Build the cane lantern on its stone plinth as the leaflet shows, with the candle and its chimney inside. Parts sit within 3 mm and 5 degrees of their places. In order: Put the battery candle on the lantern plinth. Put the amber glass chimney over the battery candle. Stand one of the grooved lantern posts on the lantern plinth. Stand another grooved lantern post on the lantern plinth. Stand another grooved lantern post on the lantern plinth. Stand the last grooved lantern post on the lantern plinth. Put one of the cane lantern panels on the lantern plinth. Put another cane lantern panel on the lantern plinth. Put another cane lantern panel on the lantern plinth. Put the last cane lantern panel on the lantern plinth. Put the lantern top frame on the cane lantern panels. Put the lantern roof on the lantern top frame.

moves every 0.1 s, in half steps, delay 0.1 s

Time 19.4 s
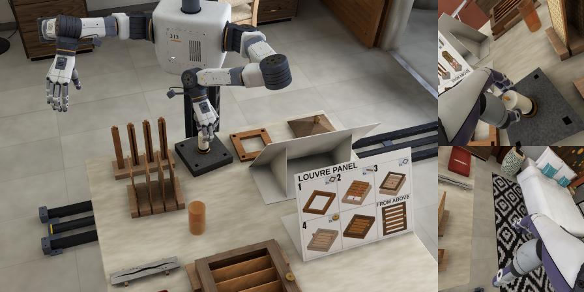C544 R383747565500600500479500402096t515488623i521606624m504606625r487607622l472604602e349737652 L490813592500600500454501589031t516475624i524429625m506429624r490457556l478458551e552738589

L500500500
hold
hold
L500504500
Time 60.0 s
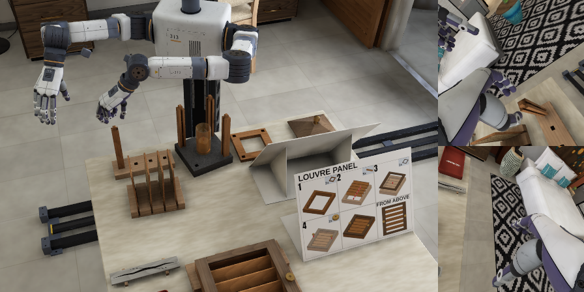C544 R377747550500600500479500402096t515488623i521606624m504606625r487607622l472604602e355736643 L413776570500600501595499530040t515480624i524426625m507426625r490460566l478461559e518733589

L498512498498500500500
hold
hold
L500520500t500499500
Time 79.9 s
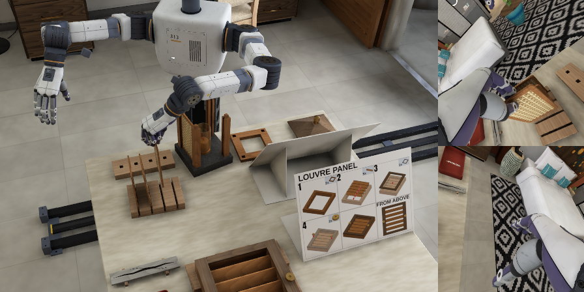C544 R378747550500600500479500402096t515488623i521606624m504606625r487607622l472604602e355736643 L454764537497600499597504525000t515460624i523445625m506445625r490459557l479460552e544733589

L519410525500496500500
L528414533500496500500r500498499l500499500
L536418542500496502500
L545426554500494502500e551462527
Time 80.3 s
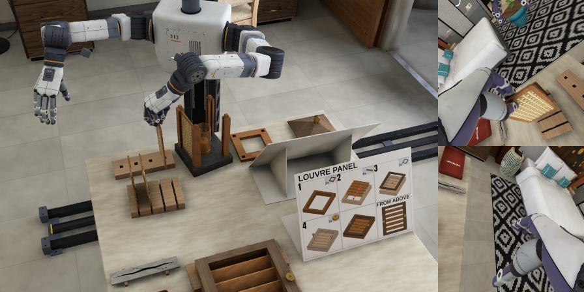C544 R377747550500600500479500402096t515488623i521606624m504606625r487607622l472604602e355736643 L459745544496600499596504528000t515460624i523445625m506445625r490457556l478458551e548726592

L551438565500492502500e566466533
L560452575500490500500e578476538
L566466583500490500500e584488540
L573476586500490502500e588494545
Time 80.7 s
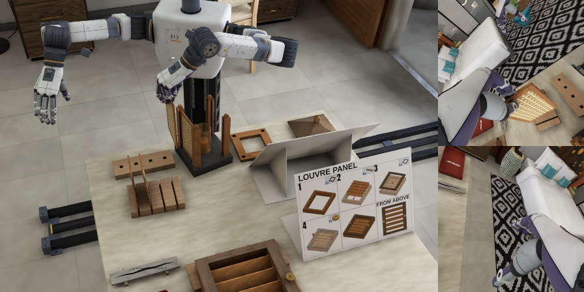C544 R378747550500600500479500402096t515488623i521606624m504606625r487607622l472604602e355736643 L469735556495600498594505533000t515460624i523445625m506445625r490457556l478458551e563721599

L573482588500490502500e589500549
L573486588502490502500e583504552
L571488588502490500500e577508554
L571488586500490500500e573510556
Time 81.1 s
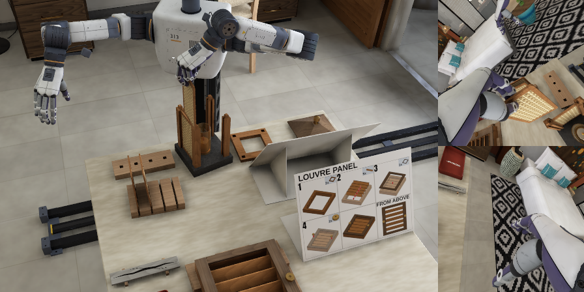C544 R378747550500600500479500402096t515488623i521606624m504606625r487607622l472604602e355736643 L483732573494600497592507540000t515460624i523445625m506445625r490457556l478458551e580721609

L566490583500492500500e565514553
L562492577500492502500e559516551
L558500569502492502500e553522547
L553506563502492500500e548524546
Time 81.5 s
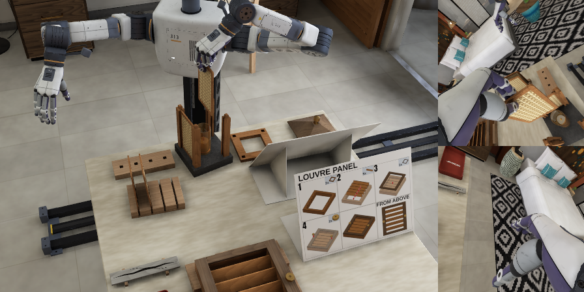C544 R378747550500600500479500402096t515488623i521606624m504606625r487607622l472604602e355736643 L496730590493600496589508546000t515460624i523445625m506445625r490457556l478458551e593725620

L541518550502494500500e538524538
L526532535
L513532517
hold
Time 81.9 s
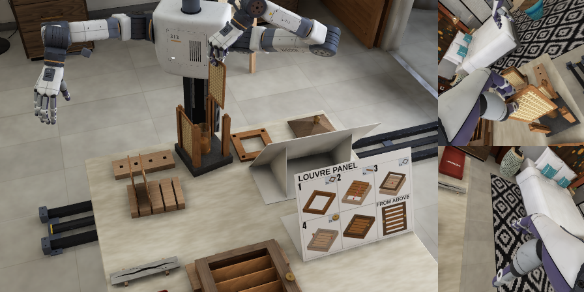C544 R378747550500600500479500402096t515488623i521606624m504606625r487607622l472604602e355736643 L504734599493600496587508549000t515460624i523445625m506445625r490457556l478458551e599730626

hold
hold
hold
L500500500498502498500
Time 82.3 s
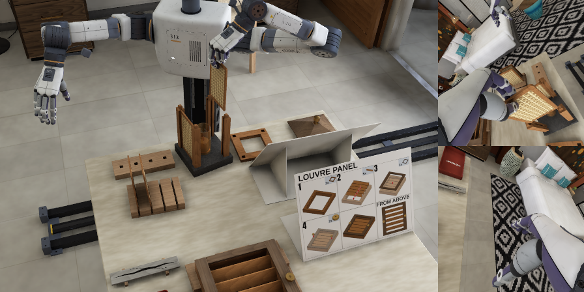C544 R377747550500600500479500402096t515488623i521606624m504606625r487607622l472604602e355736643 L504736599493600496587508549000t515460624i523445625m506445625r490457556l478458551e599730626

L500504500496502498500
L500516502496502498500
L500526502
L500522500
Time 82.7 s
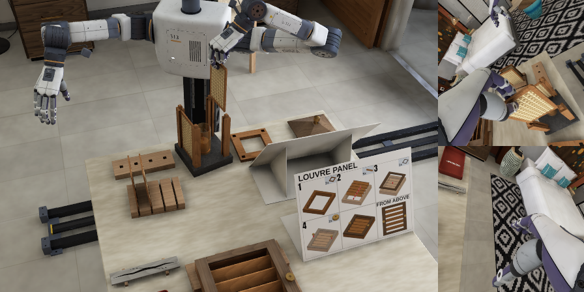C544 R378747550500600500479500402096t515488623i521606624m504606625r487607622l472604602e355736643 L504738599494600494588508547000t515460624i523445625m506445625r490457556l478458551e600731626

hold
L500502500
hold
hold
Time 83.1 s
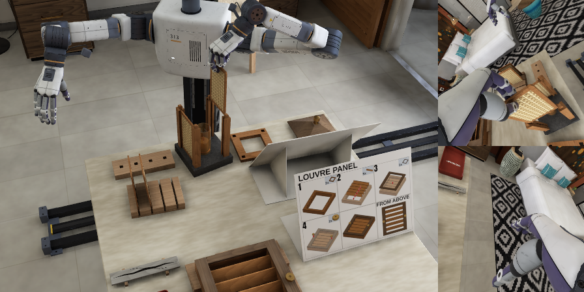C544 R378747550500600500479500402096t515488623i521606624m504606625r487607622l472604602e355736643 L504740599494600494588508547000t515460624i523445625m506445625r490457556l478458551e600732626

L502498500
L502500500
L502506500
L500514500i499507498m499508496
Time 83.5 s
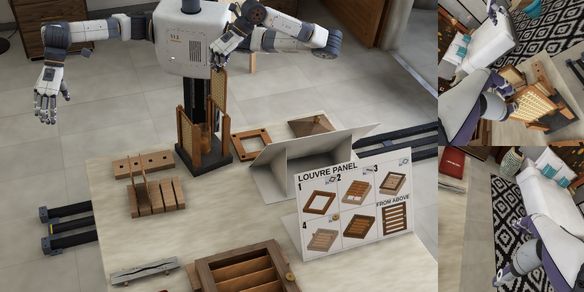C544 R378747550500600500479500402096t515488623i521606624m504606625r487607622l472604602e355736643 L504740599494600494588508547000t515460624i523445625m506445625r490457556l478458551e600732627

L500512500
hold
hold
hold
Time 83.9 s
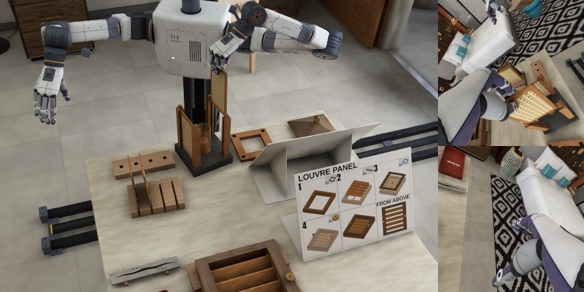C544 R378747550500600500479500402096t515488623i521606624m504606625r487607622l472604602e355736643 L504742599494600494588508547000t515460624i524445626m506445625r490457556l478458551e601733627

L500534500
L500568498502502502500
L500596498
L500600498
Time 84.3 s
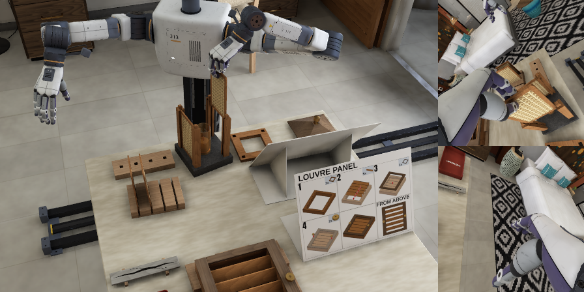C544 R377747550500600500479500402096t515488623i521606624m504606625r487607622l472604602e355736643 L504750599493600495588508547000t515460624i524445626m506445625r490457556l478458551e603738628

L500606500e521536525
L500608502
L500608502500500500500
L500606502
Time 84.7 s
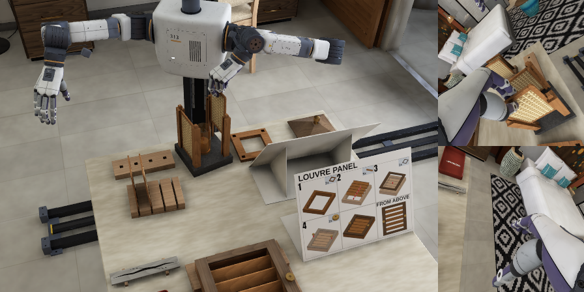C544 R378747550500600500479500402096t515488623i521606624m504606625r487607622l472604602e355736643 L504771599493600496588508547000t515460624i524445626m506445625r490457556l478458551e607745633

L500586500
L500564500
L500534500
hold
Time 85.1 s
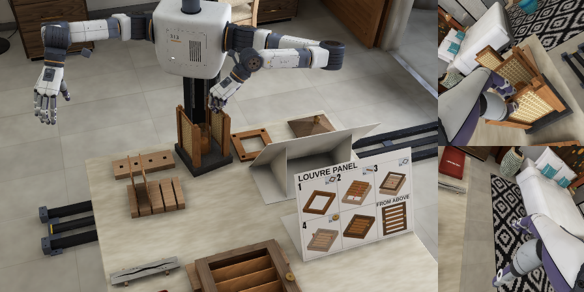C544 R378747550500600500479500402096t515488623i521606624m504606625r487607622l472604602e355736643 L504787599493600496588508547000t515460624i524445626m506445625r490457556l478458551e608750634

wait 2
Lt501492497i499504498m500504498
Lt499500500i500501500m500501500
L500500500t500502500i500498500m500498500
Lt500504500i500495500m500496500
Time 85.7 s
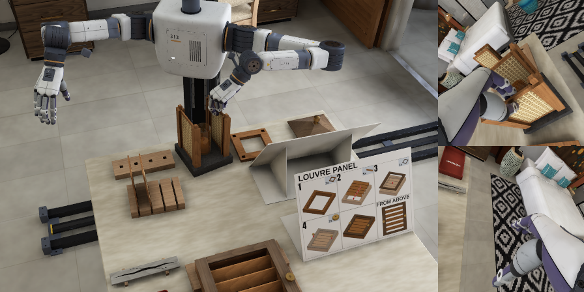C544 R378747550500600500479500402096t515488623i521606624m504606625r487607622l472604602e355736643 L504788599493600496588508547003t515462624i524444626m506445625r490457556l478458551e608750634

Lt500504500i500495500m500495500
Lt500503500i500496500
Lr500501502l500500503
Lt500501500r500502506l501502505
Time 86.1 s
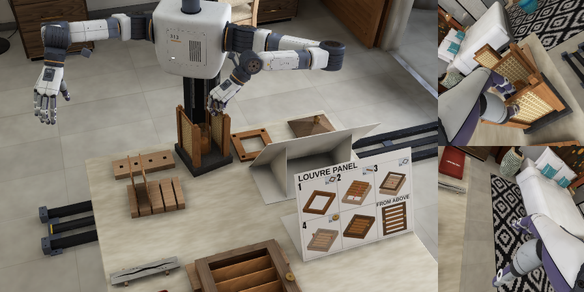C544 R378747550500600500479500402096t515488623i521606624m504606625r487607622l472604602e355736643 L504788599493600496588508547012t515466624i524439626m506440625r490457556l478458552e608750634

Lr500502504l501503506
L500496500r500502506l500501503
L500480500t500501500r500501505l500500502
L500452500m500499500l500500502
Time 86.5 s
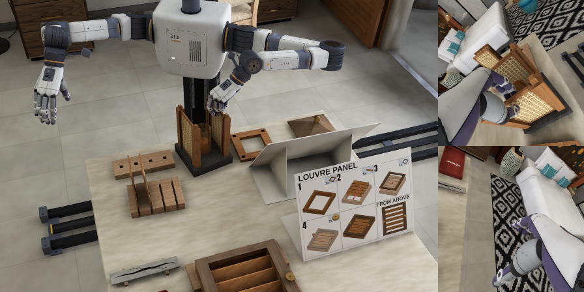C544 R378747550500600500479500402096t515488623i521606624m504606625r487607622l472604602e355736643 L504785599493600496588508547013t515467624i524439625m506440625r490460564l478460557e608749634

L496430496
L489422489500502500500r500500501
L472432471502504500500l501500501e474458457
L453450450502506498500
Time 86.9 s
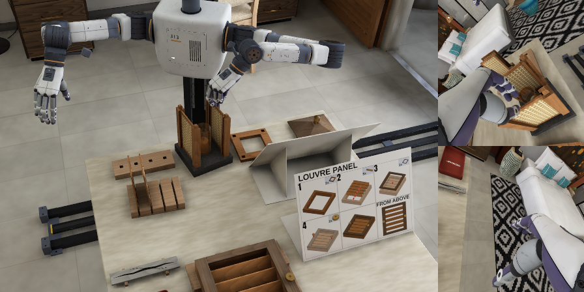C544 R378747550500600500479500402096t515488623i521606624m504606625r487607622l472604602e355736643 L502772597493600496589508546013t515467624i524439625m506439625r490460566l478460559e605744629

L436472433502506498500l500501501
L426490422502508498500
L422502418500508498500
L420510416500508498500
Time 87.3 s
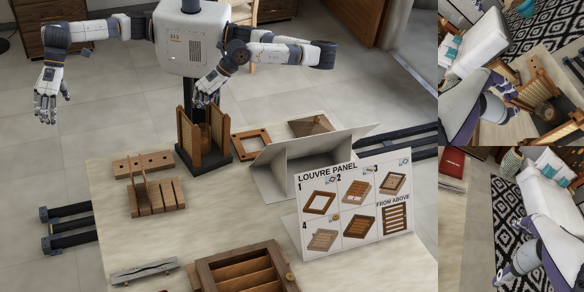C544 R378747550500600500479500402096t515488623i521606624m504606625r487607622l472604602e355736643 L488769582495600498591506541013t515467624i524439625m506439625r490460566l478461560e592737613

L418514416500508500500t500501500i500499500e418488428
L417518414500508500500e414490434
L419518414498508498500e413496440
L417518412498508498500e407504443
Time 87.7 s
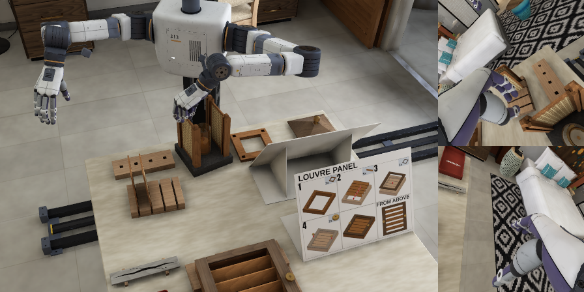C544 R378747550500600500479500402096t515488623i521606624m504606625r487607622l472604602e355736643 L472772566496600499593504536015t515468624i524438625m506439625r490460566l478461560e574735599

L417518412500508498500m500499500e401508447
L419520414500508498500e397510453
L424520420500508500500
L426520422498508500500
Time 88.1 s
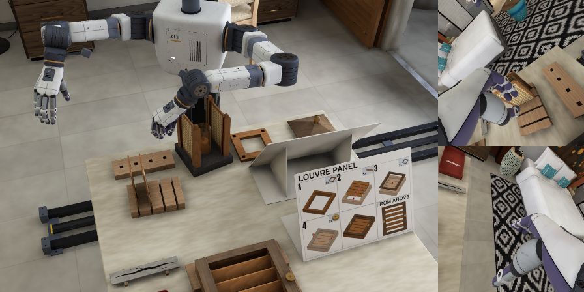C544 R378747550500600500479500402096t515488623i521606624m504606625r487607622l472604602e355736643 L456776549497600500595503530015t515468624i524438626m506438625r490460566l478461560e554737590

L432524427498506500500
L438528431498506498500
L449534443498506498500
L462542458
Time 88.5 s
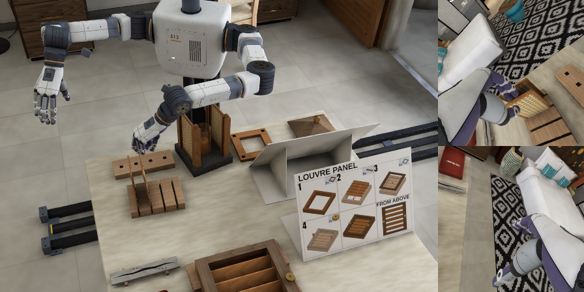C544 R378747550500600500479500402096t515488623i521606624m504606625r487607622l472604602e355736643 L443781536498600500597502526015t515468624i524438626m506438625r490460566l478461560e534742586

L479540475500502500500
L491522488
hold
L500500500498500500500
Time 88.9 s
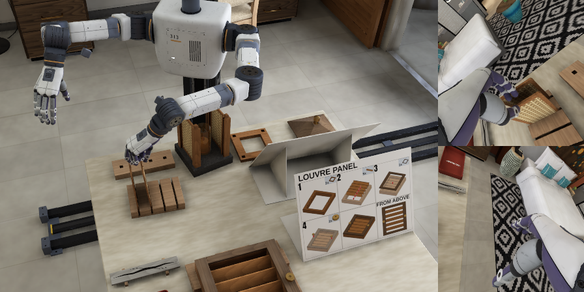C544 R378747550500600500479500402096t515488623i521606624m504606625r487607622l472604602e355736643 L440786533498600500597502525015t515468624i524438626m506438625r490460566l478461560e529746585

hold
L500504500
L502520500e502502498
L502538500t500496500i500505500m500505500e506508500
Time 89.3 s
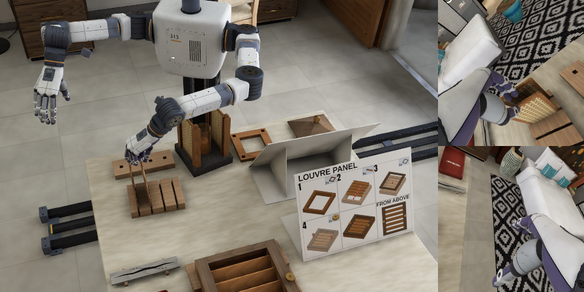C544 R378747550500600500479500402096t515488623i521606624m504606625r487607622l472604602e355736643 L440788533498600500597502525015t515468624i524438626m506438625r490460566l478461560e530746585

L504544500e506514498
L502538500t500496500i500506500m500505500e504518498
L502522500t500496500i500506500m500505500e502514498
Lt500496500i500506500m500505500
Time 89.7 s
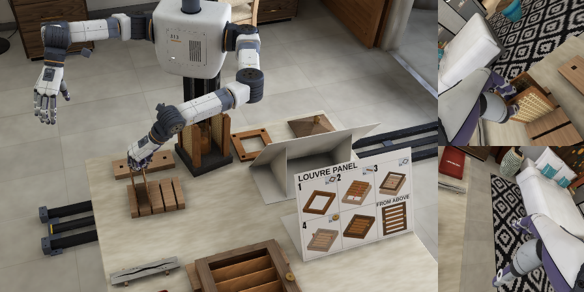C544 R378747550500600500479500402096t515488623i521606624m504606625r487607622l472604602e355736643 L440795533498600500597502524005t515464624i524445626m506444625r490460566l478461560e531749585

Lt500496500m500505500
Lt500496499i499503499m500501499
Lt501489496i498505497m500503497r500499498l501499498
Lt502483493i497508496m499506496r500500497
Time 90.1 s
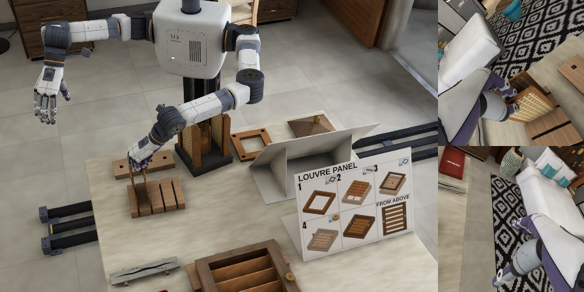C544 R378747550500600500479500402096t515488623i521606624m504606625r487607622l472604602e355736643 L440794533498600500597502524002t515463625i524447626m506446625r490460565l478461559e531749585

Lt502483493i498509496m499507496l501499497
L500484500i498510497m499508497r500500497
L500454500i498510496r500500497l500500498
L500428502l500500498
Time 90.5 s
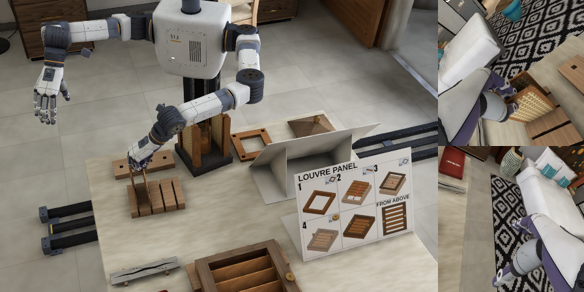C544 R378747550500600500479500402096t515488623i521606624m504606625r487607622l472604602e355736643 L441789532498600499597502525000t515462624i524447626m506447625r491460561l479460556e530747585

L500416504r499500497l500500498
L502414506500502500500e490454505
L504412508500504500500i498508497m500507496r500499497l500499498
L507410514500508500500
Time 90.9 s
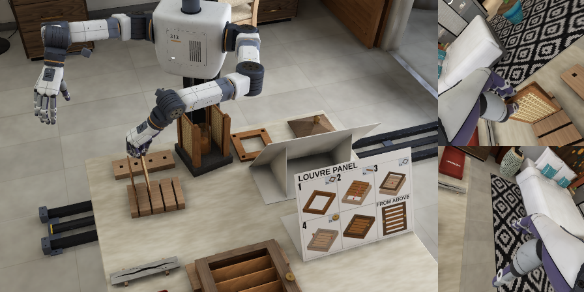C544 R378747550500600500479500402096t515488623i521606624m504606625r487607622l472604602e355736643 L441774533498600499597502523000t515462624i524448625m506447625r490460559l479460554e530739586

L511412521500512500500
L518410531500516500500r500499499l500499498
L524414539500520500500e517460511
L529416553500526502500e525462511
